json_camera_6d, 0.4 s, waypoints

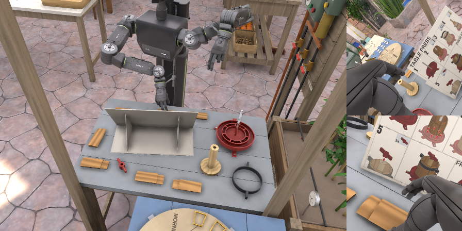R -35 -50 1522, 29 73 62, -16 68 -72, 65, tips 13 0 105, 20 78 105, 5 78 105, -9 34 56, -18 33 50. L 188 -243 1232, -3 72 69, 43 -61 66, 81, tips 13 11 103, 20 -89 104, 5 -90 105, -8 -34 55, -18 -32 50. Base. Camera 1837, 3 -72 -69
{"right": {"position": [-0.035, -0.050, 1.522], "rotation": [0.945, -0.108, -0.309, -0.157, 0.679, -0.717], "gripper": 0.065, "thumb": [0.013, 0.000, 0.105], "index": [0.020, 0.078, 0.105], "middle": [0.005, 0.078, 0.105], "ring": [-0.009, 0.034, 0.056], "little": [-0.018, 0.033, 0.050]}, "left": {"position": [0.188, -0.243, 1.232], "rotation": [-0.900, -0.324, 0.290, 0.434, -0.615, 0.659], "gripper": 0.081, "thumb": [0.013, 0.011, 0.103], "index": [0.020, -0.089, 0.104], "middle": [0.005, -0.090, 0.105], "ring": [-0.008, -0.034, 0.055], "little": [-0.018, -0.032, 0.050]}, "base": [0.000, 0.000, 0.000]}

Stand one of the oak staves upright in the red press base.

{"right": {"position": [-0.038, -0.019, 1.552], "rotation": [0.944, -0.109, -0.310, -0.157, 0.679, -0.717], "gripper": 0.065, "thumb": [0.013, 0.001, 0.104], "index": [0.020, 0.078, 0.105], "middle": [0.005, 0.078, 0.105], "ring": [-0.009, 0.034, 0.056], "little": [-0.018, 0.033, 0.051]}, "left": {"position": [0.188, -0.243, 1.232], "rotation": [-0.900, -0.324, 0.291, 0.434, -0.614, 0.660], "gripper": 0.081, "thumb": [0.013, 0.010, 0.103], "index": [0.020, -0.089, 0.104], "middle": [0.005, -0.090, 0.105], "ring": [-0.009, -0.034, 0.055], "little": [-0.018, -0.032, 0.050]}, "base": [0.000, 0.000, 0.000]}
